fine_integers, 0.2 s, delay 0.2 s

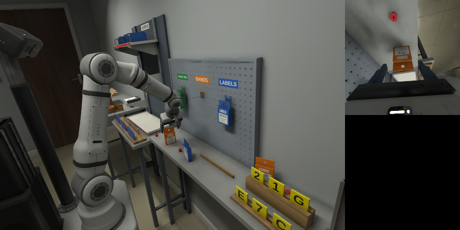R 470 286 108, -1 50 -86, -100 0 1, 86. Base. Camera 170 -624 543, 32 88 -35, 92 -38 -13
47024,28562,10777,-19281,19315,5305,8575,0,0,0

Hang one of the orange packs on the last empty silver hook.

47034,30324,7067,-19418,19276,5174,7975,14,0,0
